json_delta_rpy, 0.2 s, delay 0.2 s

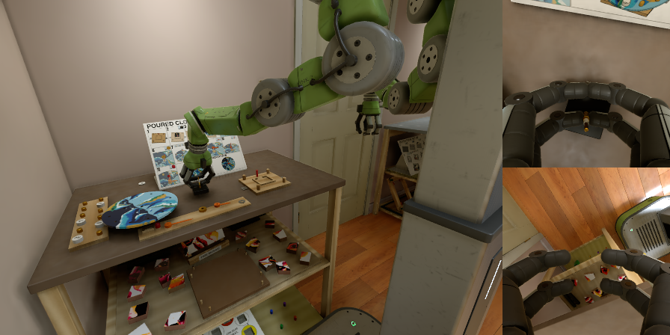R 369 -415 975, 0 0 -100, -86 51 0, 30, tips 18 -23 131, 18 23 131, -18 23 131, -18 -23 131. L 542 329 880, 34 4 -94, 11 -99 0, 0, tips 18 6 129, 18 -5 129, -18 -9 130, -18 9 130. Base. Camera -230 537 1211, 81 -47 -34, -51 -86 -5

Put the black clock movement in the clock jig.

{"left": {"position": {"x": -8.9, "y": -33.9, "z": 8.9}, "rotation": {"roll": -0.3, "pitch": 0.2, "yaw": 0.8}}}
